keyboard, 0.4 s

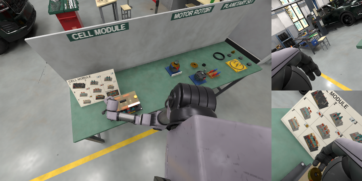R -228 839 349, 1 100 0, -60 1 80, 40, tips 15 19 124, 23 76 125, 5 74 125, -11 40 64, -27 38 58. L -121 730 -325, -27 94 19, 95 29 -9, 42, tips 15 -18 124, 23 -75 125, 5 -75 125, -13 -76 122, -34 -76 109. Base. Camera 1787, 0 86 52, 100 0 0

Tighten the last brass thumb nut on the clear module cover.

R> a1 r1 w1 q47 x1 ring 0 -1 1
